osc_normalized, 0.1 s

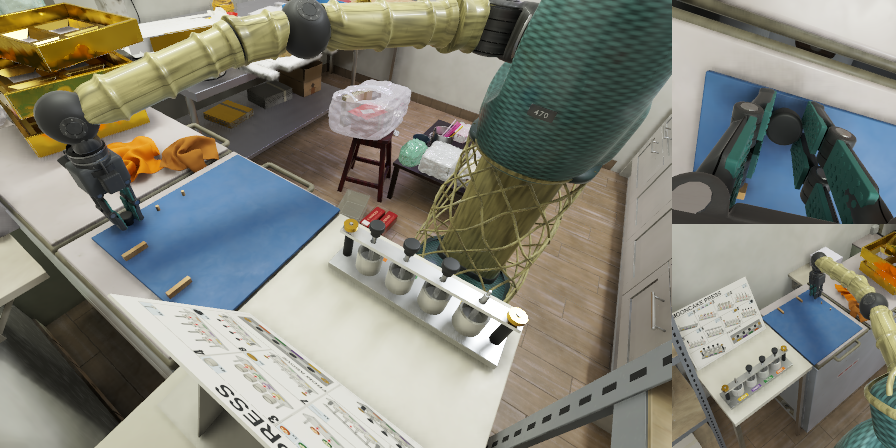R 986 -583 36, -1 0 -100, -100 -10 1, 26. Camera 1092 81 567, -56 -42 -72, -65 76 7

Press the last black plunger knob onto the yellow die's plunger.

[-0.001, 0.002, 0.011, 0.000, 0.000, 0.000, 0.99]
